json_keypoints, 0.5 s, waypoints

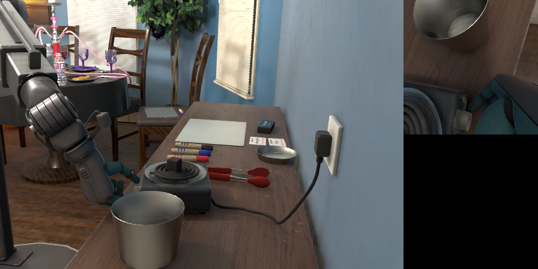R 564 -323 37, 54 69 -49, 13 -64 -76, 19, tips 15 21 122, 15 74 123, 7 35 84, -8 31 76, -18 32 68. Camera 804 -1062 404, -12 95 -29, 99 14 3
{"arm": {"points": [498.7, -405.0, 95.0, 561.0, -310.2, 51.4, 566.0, -335.0, 22.0], "thumb": [14.8, 20.8, 122.2], "index": [15.0, 74.3, 123.0], "middle": [6.8, 34.8, 84.5], "ring": [-8.3, 30.5, 76.4], "little": [-17.7, 31.7, 68.1]}}

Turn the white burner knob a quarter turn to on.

{"arm": {"points": [463.4, -432.6, 117.8, 525.1, -334.5, 78.1, 531.4, -365.8, 40.9], "thumb": [14.8, 12.7, 122.2], "index": [15.0, 82.5, 123.0], "middle": [5.8, 35.8, 86.5], "ring": [-8.4, 31.0, 77.2], "little": [-17.7, 32.8, 70.8]}}
